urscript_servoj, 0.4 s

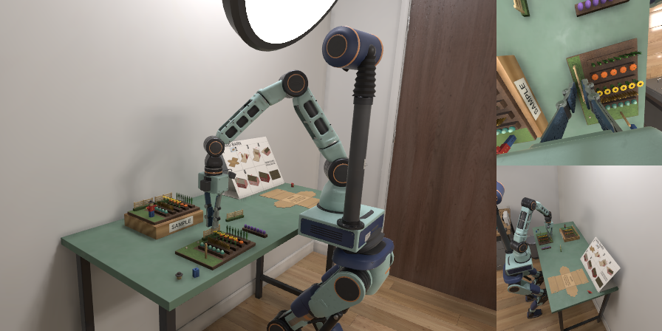R joints -36 28 13 107 -9 46 -38, 354 341 69, 1 0 -100, -100 -3 -1, 16. Torso joints 288. Base. Camera -480 1224 554, 59 -77 -22, -79 -62 3
servoj([-0.6292, 0.4804, 0.2282, 1.8691, -0.1521, 0.8021, -0.6581])
rq_move(225)
set_torso([0.288])
set_base([0.000, 0.000, 0.0000])

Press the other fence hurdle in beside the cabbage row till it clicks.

servoj([-0.5240, 0.3769, 0.2196, 1.9289, -0.1142, 0.8473, -0.7327])
rq_move(207)
set_base([0.000, 0.000, -0.0001])
